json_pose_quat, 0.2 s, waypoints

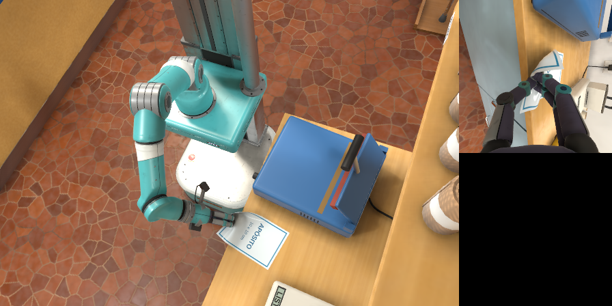R 413 293 34, -26 71 -65, 0 67 74, 0, tips 0 -6 123, 10 3 124, -10 2 124. Camera 599 529 1107, -32 -27 -91, -40 91 -13
{"arm": {"position": [0.413, 0.293, 0.034], "rotation": [0.119, 0.051, -0.907, -0.401], "gripper": 0.000, "thumb": [0.000, -0.006, 0.123], "index": [0.010, 0.003, 0.124], "middle": [-0.010, 0.002, 0.124]}}

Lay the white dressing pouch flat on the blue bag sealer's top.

{"arm": {"position": [0.413, 0.297, 0.043], "rotation": [0.120, 0.046, -0.922, -0.366], "thumb": [0.000, -0.001, 0.122], "index": [0.010, -0.001, 0.123], "middle": [-0.010, -0.002, 0.123]}}
